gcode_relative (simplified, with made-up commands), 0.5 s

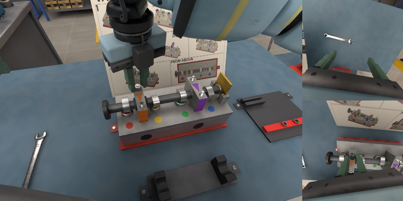R 452 74 989, 0 1 -100, 63 -78 -1, 21. L 362 336 1038, -1 1 -100, 94 35 -1, 96. Base. Head 8 51. Camera 212 10 1231, 62 8 -78, 13 -99 0

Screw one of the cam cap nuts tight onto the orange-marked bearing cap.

T1 G91 G1 X-0.4 Y0.3 Z0.0 A0.0 B0.0 C-30.7 S0.0
